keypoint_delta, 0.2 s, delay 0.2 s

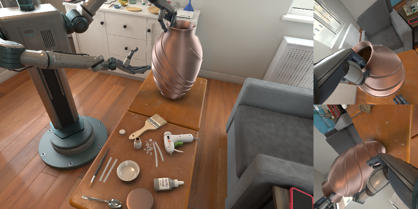R -48 442 849, 81 -53 27, 56 83 -6, 93, tips 14 -10 122, 21 103 119, 4 105 123, -13 106 120, -28 101 98. L 63 298 869, 0 100 1, -99 0 -15, 2, tips 15 -42 120, 24 -59 122, 7 -58 124, -8 -29 65, -17 -31 57. Camera 661, 4 65 76, 100 -5 0

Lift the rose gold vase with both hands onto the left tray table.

R469500494t501501500i500500500m500499500r500500500l500500500 L501502499466501495533501505t500521501i500486501m500487499r500499506l500500507
